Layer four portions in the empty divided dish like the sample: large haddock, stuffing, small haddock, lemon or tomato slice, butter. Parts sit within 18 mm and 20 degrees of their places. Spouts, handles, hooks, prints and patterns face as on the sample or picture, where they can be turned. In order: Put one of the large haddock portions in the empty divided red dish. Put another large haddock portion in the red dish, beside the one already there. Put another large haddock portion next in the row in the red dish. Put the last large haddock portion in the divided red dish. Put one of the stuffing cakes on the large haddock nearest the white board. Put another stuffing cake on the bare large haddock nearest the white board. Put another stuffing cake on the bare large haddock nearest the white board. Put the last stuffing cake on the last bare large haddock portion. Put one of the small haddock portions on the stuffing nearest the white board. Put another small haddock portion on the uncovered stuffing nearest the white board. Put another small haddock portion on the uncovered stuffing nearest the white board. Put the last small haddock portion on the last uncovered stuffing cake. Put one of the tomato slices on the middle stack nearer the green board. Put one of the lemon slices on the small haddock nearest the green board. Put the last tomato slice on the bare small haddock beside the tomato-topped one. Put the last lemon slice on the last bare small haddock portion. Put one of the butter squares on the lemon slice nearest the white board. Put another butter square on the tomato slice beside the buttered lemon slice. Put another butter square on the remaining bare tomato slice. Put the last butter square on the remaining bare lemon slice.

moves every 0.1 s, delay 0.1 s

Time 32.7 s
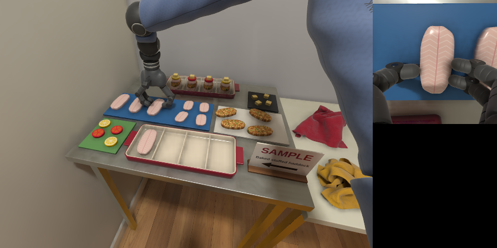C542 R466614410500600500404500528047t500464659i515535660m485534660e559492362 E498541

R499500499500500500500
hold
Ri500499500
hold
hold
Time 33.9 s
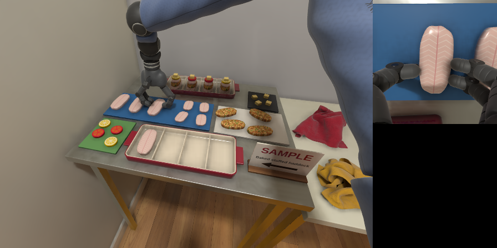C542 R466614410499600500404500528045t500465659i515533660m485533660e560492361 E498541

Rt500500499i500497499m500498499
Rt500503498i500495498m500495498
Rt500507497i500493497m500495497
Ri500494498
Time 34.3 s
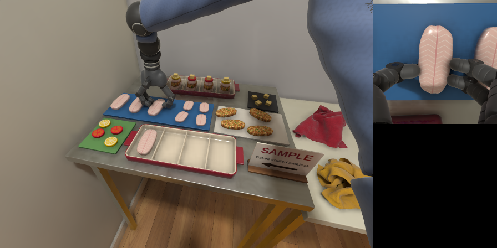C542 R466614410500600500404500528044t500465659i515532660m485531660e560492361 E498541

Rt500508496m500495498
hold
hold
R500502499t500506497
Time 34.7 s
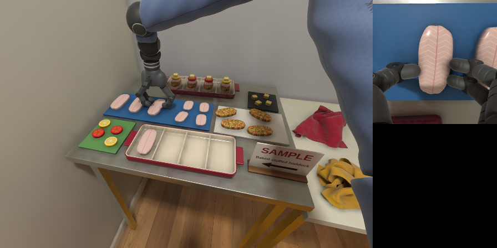C542 R466614410500600500404500528043t500465659i515532660m485531660e560492361 E498541

R500505499
Rt500505498i500495499m500496499e498503501
Ri500496499
hold
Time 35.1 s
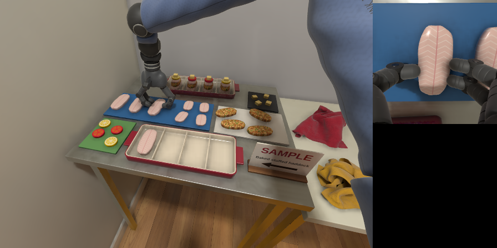C542 R466615411499600500404499528043t500465658i515532659m485531659e560492362 E498541

R500503499t500505499
Rm500497500
R500500499
R500495498
R501486494500499500500
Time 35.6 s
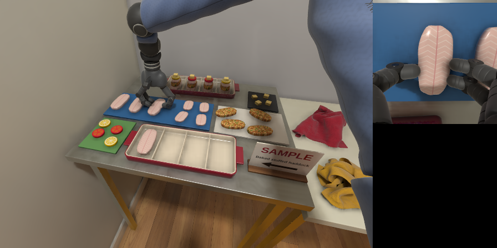C542 R466615411499600500404499528044t500465658i515532659m485531659e560492362 E498541

R503478486t500505498i500496499
R508477471500499500500e515484491
R512482458500498499500e521484490
R514489452e524489492
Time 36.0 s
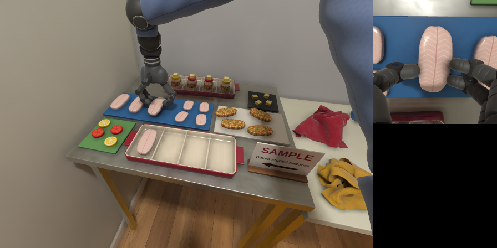C542 R469608404499600500404499527044t500465659i515532660m485531660e565486358 E498541

R514494450e525493493
R515498450499498500500e524495494
R515498450e522496494
R515498450499498499500e520496494
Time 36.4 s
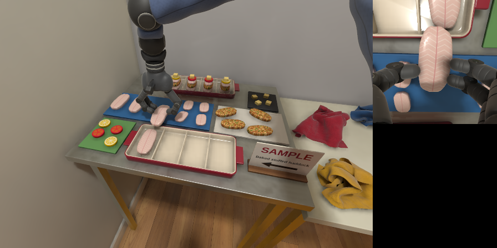C542 R475605384499600501403499524044t500465659i515532660m485531660e576482355 E498541

R514499449e519497494
R514503451499499499500e516499496
R513507455499498500500e514502498
R509513465
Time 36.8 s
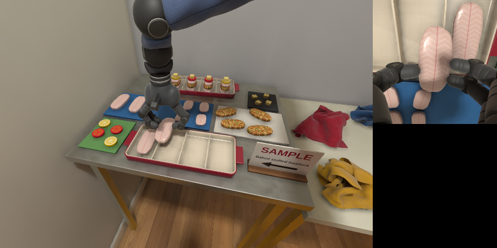C542 R482605363500600501403500522044t500465659i515532660m485531660e584479352 E498541

R506517477499499499500
R503514489499499499500
R500509496
hold
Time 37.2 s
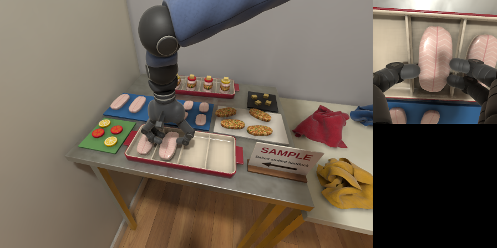C542 R485612353500600501402500520044t500465659i515532660m485531660e585482353 E498541

hold
hold
R499499499t500503499i500498499m500498499
Rt500501500i500499500m500499500
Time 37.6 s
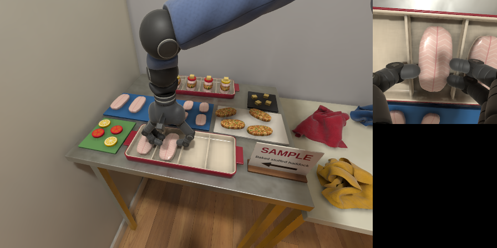C542 R485613352500600500402500520044t500465659i515532660m485531660e585483354 E498541

Rt500499502i500502500m500502500
Rt500499501i500503501m500503500
Rt500499500m500504501
hold
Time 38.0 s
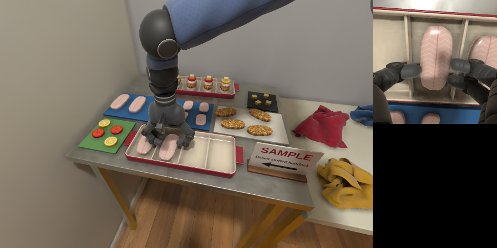C542 R485613352500600500402500520046t500464660i515533660m485533660e585483354 E498541

Rt500499500
R499496499t500501500i500499500m500499500
R499490500t500503499i500498499m500497499
R495483505t500501499i500499500m500499500
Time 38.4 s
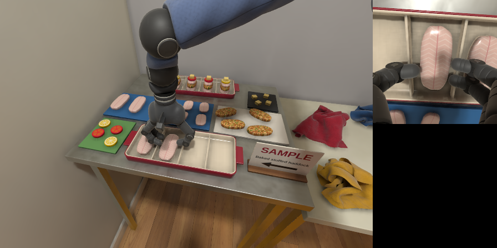C542 R485612352500600500402500520047t500464660i515534661m485534661e585483354 E498541

R488480515t500502499i500498500m500499500e494490495
R480482526500499500500t500499500i500500499m500501500e485492498
R473488536t500499500i500501500e477499504
R469494542i500501500m500501499e471504508
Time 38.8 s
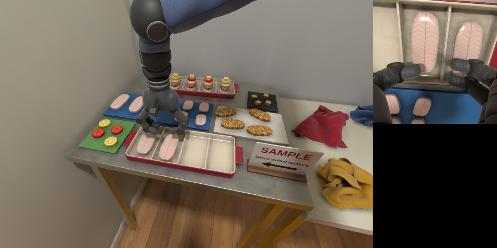C542 R479605361500600500402500519045t500466659i515533660m485533661e582479352 E498541

R468498543e468506508
R469499542e467507508
R469499542e466508508
R469499543e464508507
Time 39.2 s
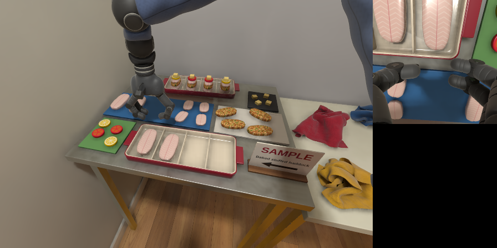C542 R466604379500600499402501519046t500465659i515534660m485534660e569480354 E498541

R468500543501499500500e462509506
R468500542e461511506
R469501542e460513506
R471504539e461514505
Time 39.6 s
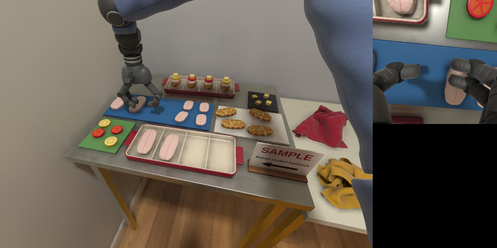C542 R453604398501600499402501518046t500465659i515534660m485534660e552484357 E498541

R476507533e465515504
R482509524e475515504
R490511513e486514505
R495509505e494510504
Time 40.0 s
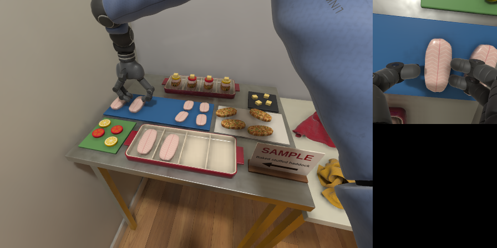C542 R444608411501600499402501518046t500465659i515534660m485534660e538489358 E498541

Re498505502
hold
hold
hold
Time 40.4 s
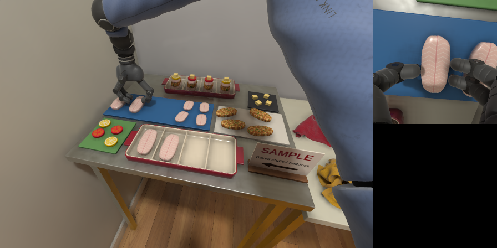C542 R443609412500600500402500518046t500465659i515534660m485534660e536491359 E498541

R499505501
R499510502
R499511501
R499508500
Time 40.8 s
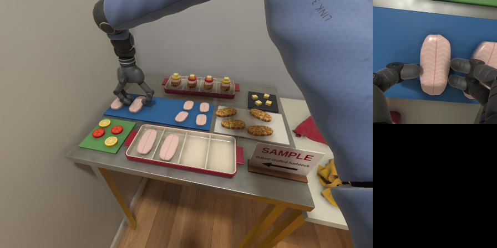C542 R443612413500600500402500518046t500465659i515534660m485534660e536492360 E498541

R502504498501500501500
R504500497
R504499498500500501500
hold
